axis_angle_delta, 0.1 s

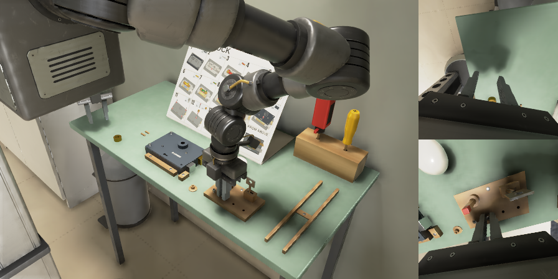R 336 -228 29, 0 0 -100, -8 -100 0, 8. L 316 313 46, 0 0 -100, 94 -34 0, 41. Base. Camera -173 -649 659, 60 56 -57, 68 -74 0

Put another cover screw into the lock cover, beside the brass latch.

right position: 0.0 0.0 0.5; gripper: 0.0
left position: 0.0 0.0 0.0
base: 0.0 0.0 0.0
